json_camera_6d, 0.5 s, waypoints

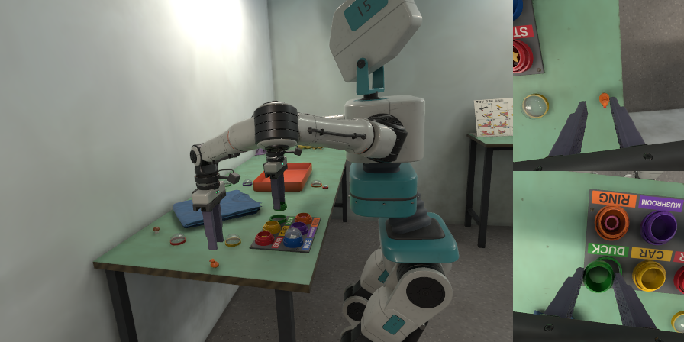R 86 122 1233, 10 97 24, -36 26 -90, 50. L -117 205 948, 9 97 24, -26 26 -93, 38. Base. Camera 485, -9 -97 -24
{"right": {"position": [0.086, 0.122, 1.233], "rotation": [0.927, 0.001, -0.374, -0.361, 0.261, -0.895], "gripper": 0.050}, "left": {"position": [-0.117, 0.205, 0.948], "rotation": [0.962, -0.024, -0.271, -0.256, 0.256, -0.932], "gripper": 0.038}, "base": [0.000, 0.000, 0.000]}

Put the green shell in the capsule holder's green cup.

{"right": {"position": [0.078, 0.137, 1.223], "rotation": [0.928, 0.004, -0.372, -0.361, 0.255, -0.897], "gripper": 0.045}, "left": {"position": [-0.130, 0.226, 0.944], "rotation": [0.961, -0.016, -0.276, -0.263, 0.252, -0.931], "gripper": 0.038}, "base": [0.000, 0.000, 0.000]}
